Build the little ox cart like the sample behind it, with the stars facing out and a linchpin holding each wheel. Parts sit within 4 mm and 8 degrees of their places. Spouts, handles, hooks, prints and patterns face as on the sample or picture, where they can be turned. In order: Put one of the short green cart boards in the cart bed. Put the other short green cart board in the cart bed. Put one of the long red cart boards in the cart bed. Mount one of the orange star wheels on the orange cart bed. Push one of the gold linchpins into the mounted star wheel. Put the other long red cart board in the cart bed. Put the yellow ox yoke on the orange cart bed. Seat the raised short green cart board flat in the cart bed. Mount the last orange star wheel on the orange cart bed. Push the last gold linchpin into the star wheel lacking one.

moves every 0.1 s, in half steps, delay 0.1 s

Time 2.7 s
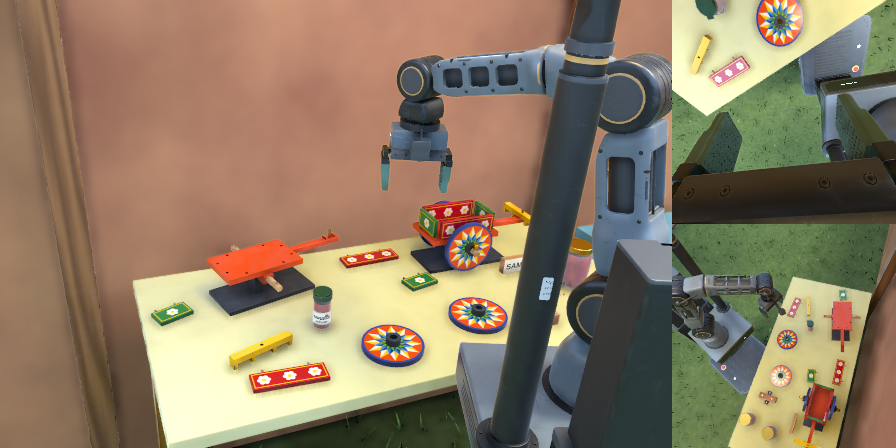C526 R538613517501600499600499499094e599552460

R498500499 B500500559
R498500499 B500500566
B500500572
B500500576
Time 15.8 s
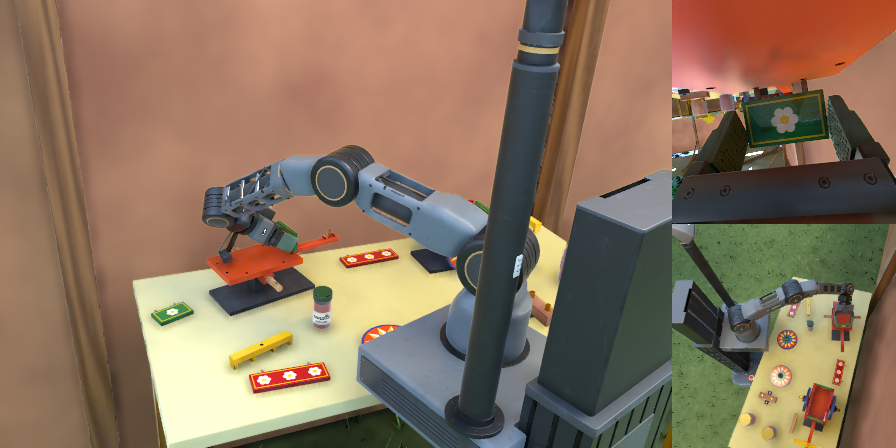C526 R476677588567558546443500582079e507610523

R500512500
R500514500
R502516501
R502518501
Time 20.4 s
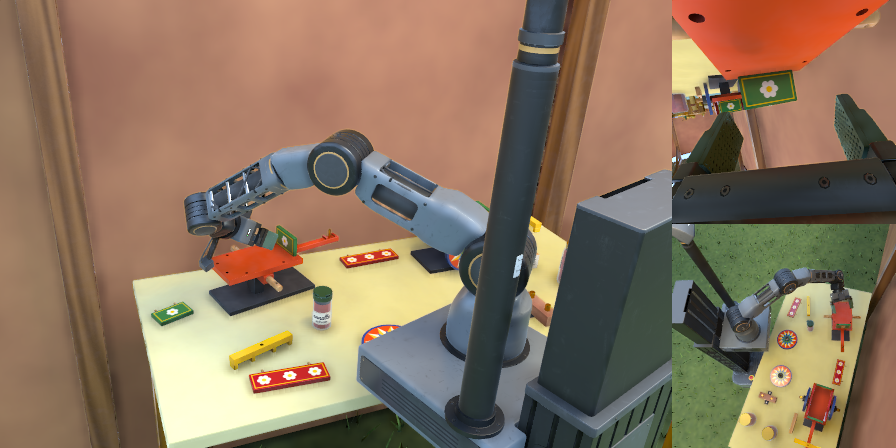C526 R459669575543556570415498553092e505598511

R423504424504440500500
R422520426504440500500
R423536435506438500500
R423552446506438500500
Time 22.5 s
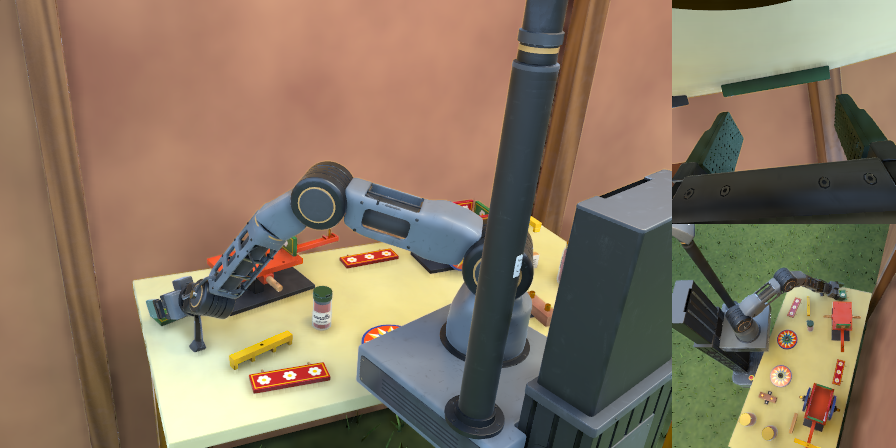C526 R416701552442547567425500434092e497612503

R502518501500500500460
R500510500500500500460
R500506500500500500460
hold
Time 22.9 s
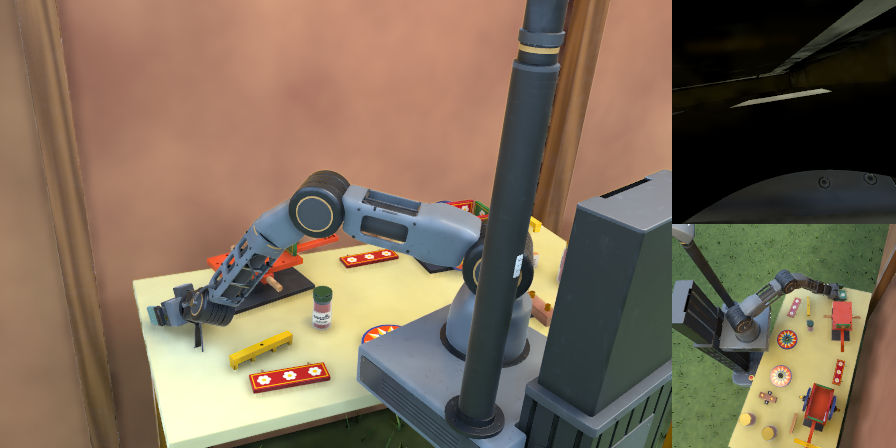C526 R416705552443547567424500435092e497616504

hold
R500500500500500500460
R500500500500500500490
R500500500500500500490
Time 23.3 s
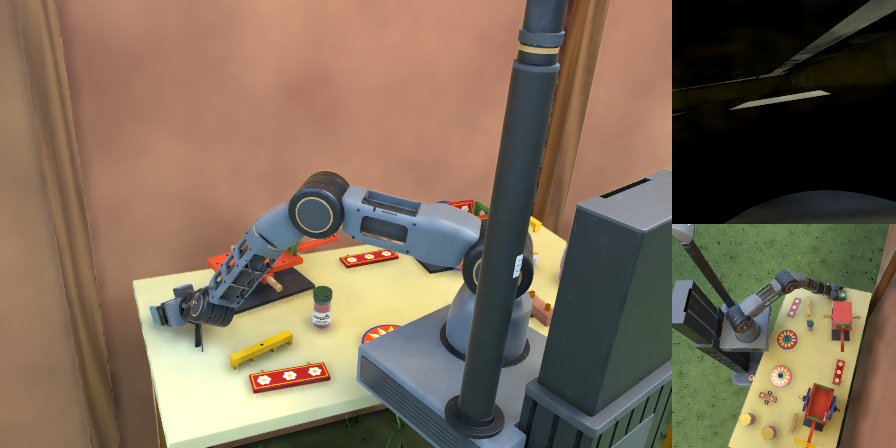C526 R416705552443547567424500435079e497616504

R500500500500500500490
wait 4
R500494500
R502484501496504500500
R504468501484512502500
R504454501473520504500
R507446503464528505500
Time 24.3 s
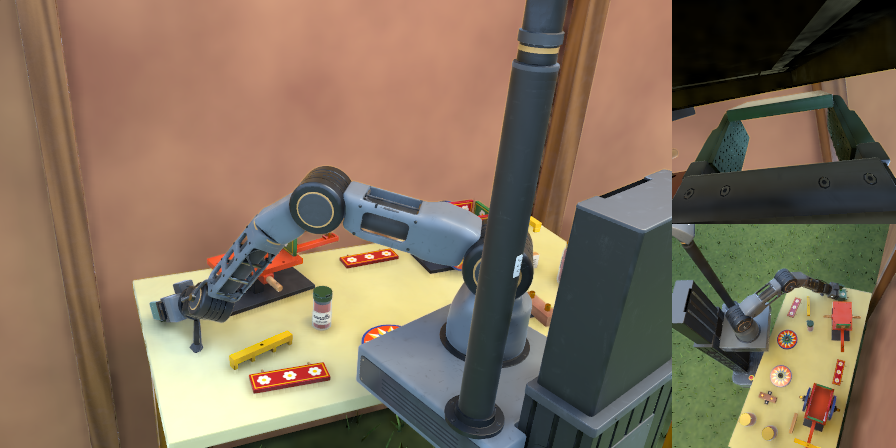C526 R417702552445550567422496438079e497613503

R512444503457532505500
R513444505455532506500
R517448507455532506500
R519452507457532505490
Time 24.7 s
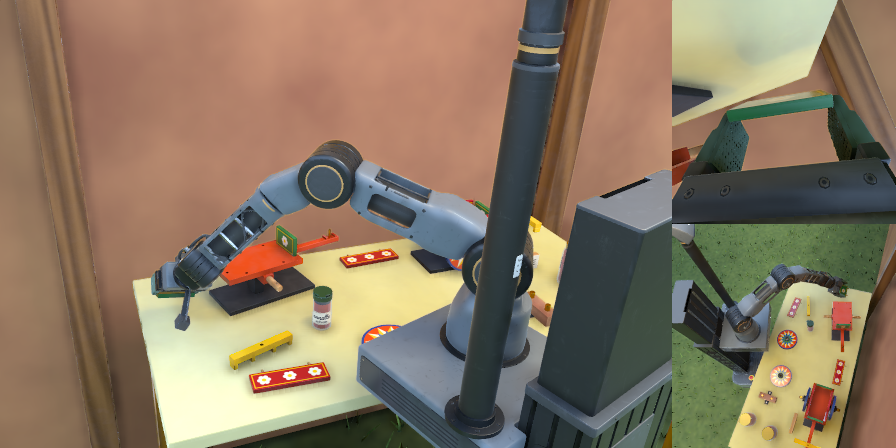C526 R419690553457567561411478461079e501600504

R520452508457532505490
R525454512455532506490
R531456514453534505500
R536458517452536507500
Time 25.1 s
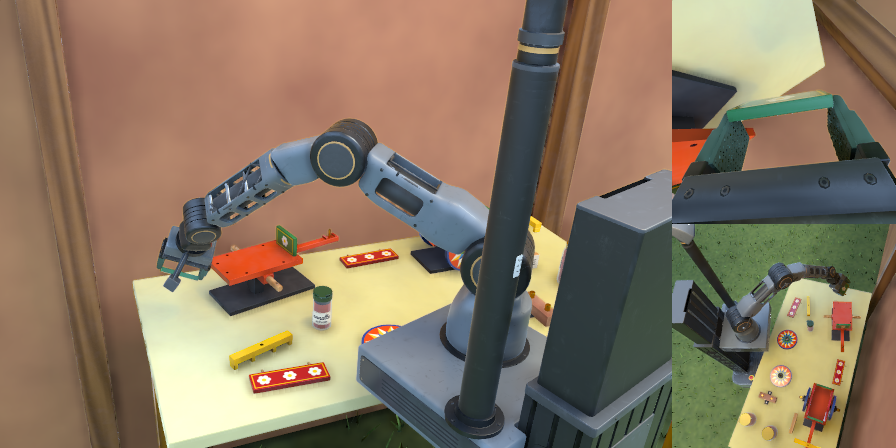C526 R423679555467583545406466493079e507592507

R539462520450536506500
R543468521448536505500
R544474524448536505500
R544482524450538506500
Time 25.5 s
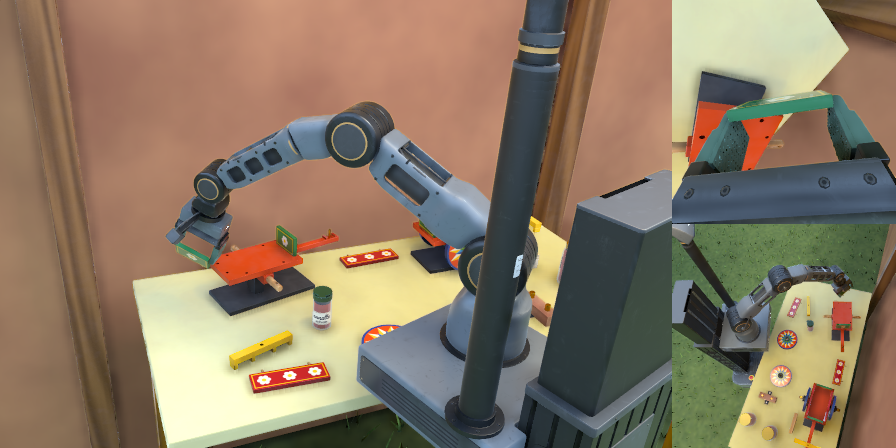C526 R432671559472594521411466531079e513586513

R546490525450538506500
R544502526450536506500
R539514522450536506500
R528526516455532506500
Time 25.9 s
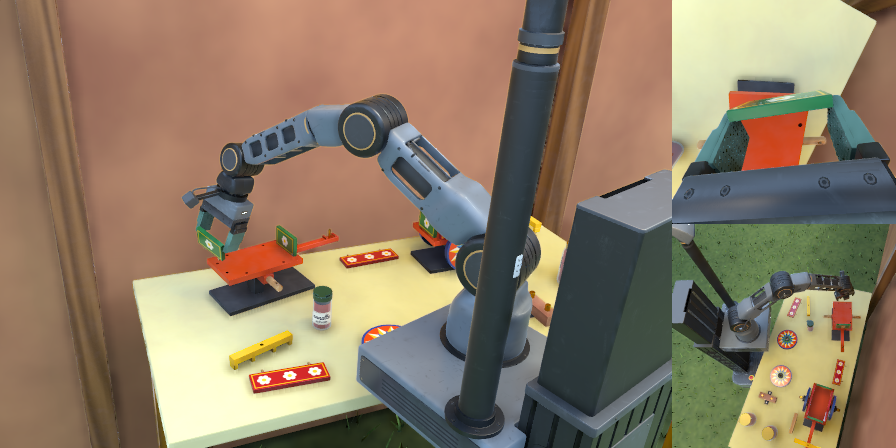C526 R441668564469595493427480565079e519585522

R520530510464528505500
R510526506475518503500
R504518501487510501500
hold
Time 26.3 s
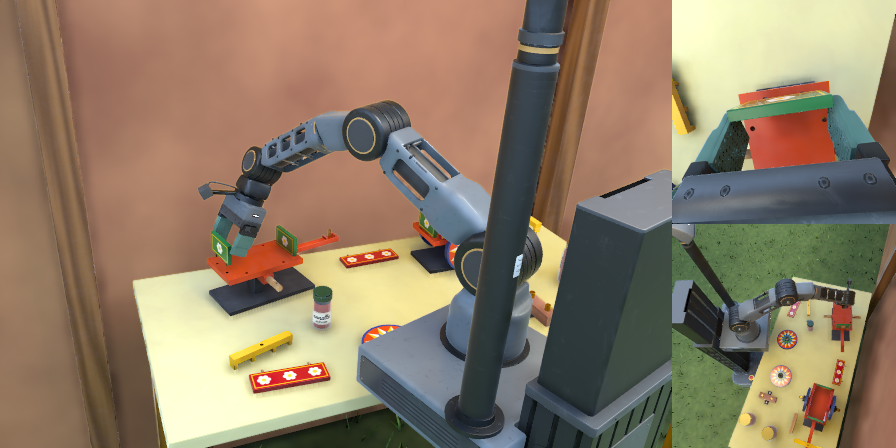C526 R446674567462589475442498582079e521590529

R500502500
hold
hold
hold
R500502500501500498500
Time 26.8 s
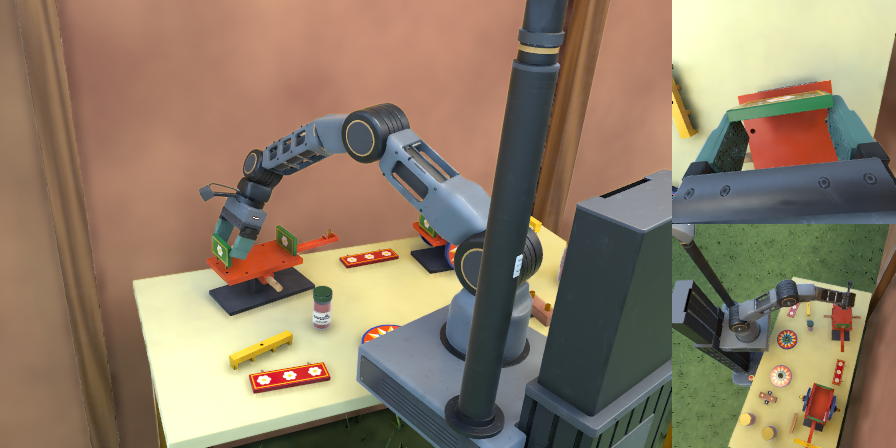C526 R446675567462589474444500583079e520591529

R500506500501500496500
R500508500
R500508500
R500510500
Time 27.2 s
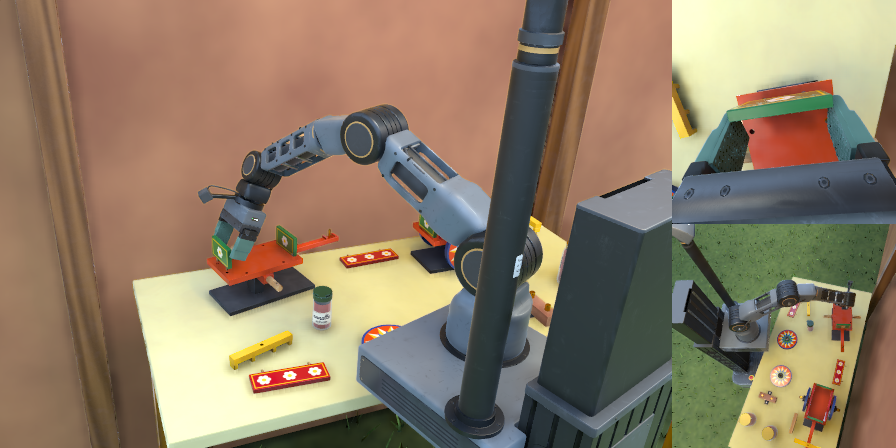C526 R446676567463589474444500583079e520592529

R500510500
R500508500
R500508500
R500512500
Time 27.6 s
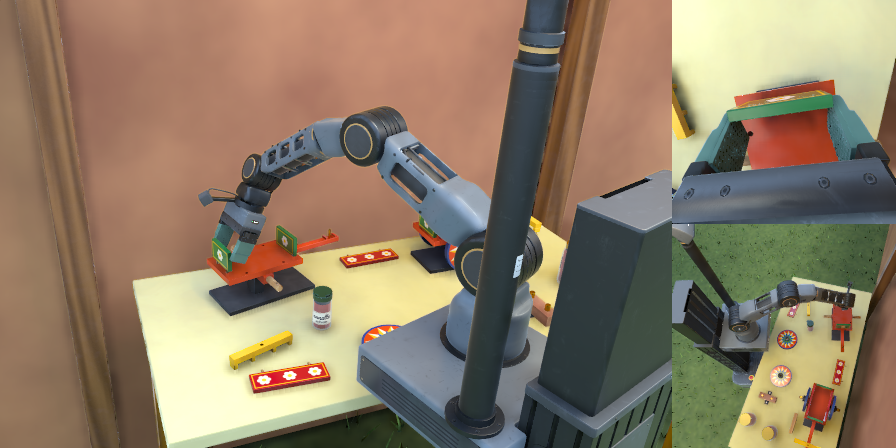C526 R446678567463589474444501583079e519593530

R500516500
R500516500
R500518500
R499502502500500500500
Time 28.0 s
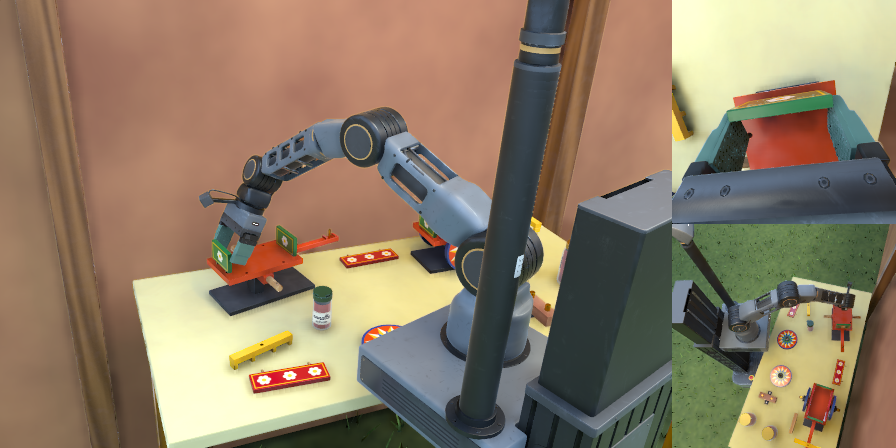C526 R446679567462589474443500582079e519593530

R500500500501500498500
hold
hold
hold
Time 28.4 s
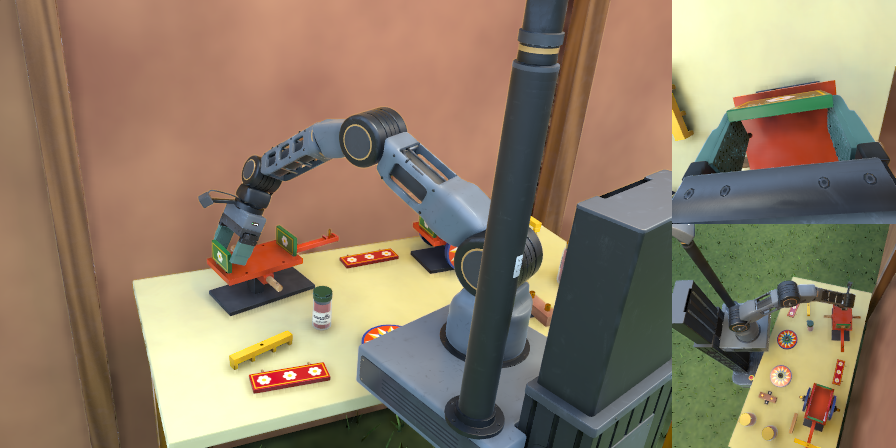C526 R446679567463589474443501582079e519593530

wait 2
R500504500
R500508500501500498500
R500512500
R500516500
R498522499
R498526499
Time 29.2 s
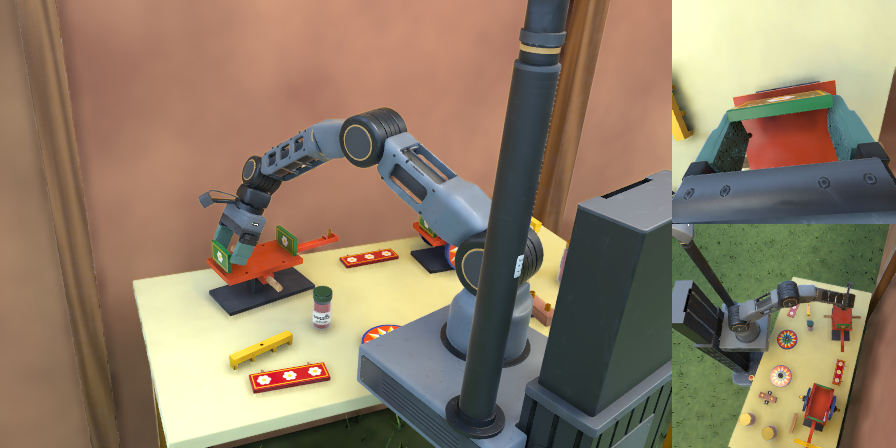C526 R446679567462589474443500582079e519594530

R498526499
R498530499
R499532497
R497532497
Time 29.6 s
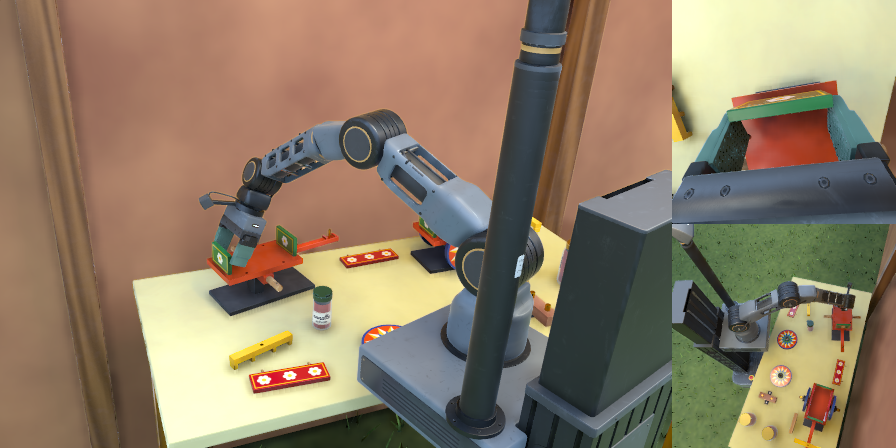C526 R446680567462589473443501582079e519595530

hold
R497532497
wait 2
R498524499503500497500
R498516499503500499500
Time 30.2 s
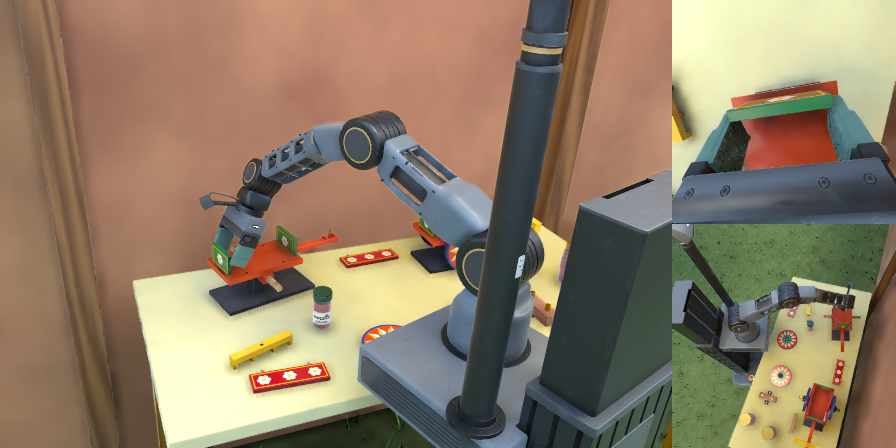C526 R446680567462589473443501582079e519595530

R500508500
R500502500502500501513
R500500500
hold
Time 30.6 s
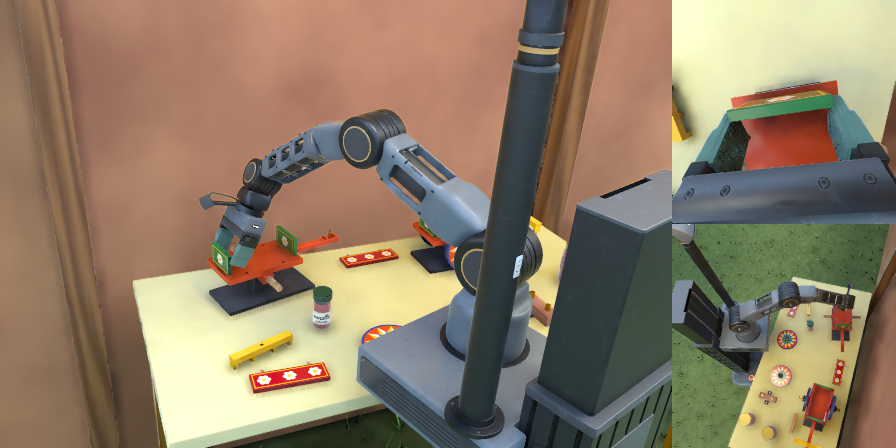C526 R446680567462588473443501582079e519594530

hold
R500500500500500500500
hold
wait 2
R503498503
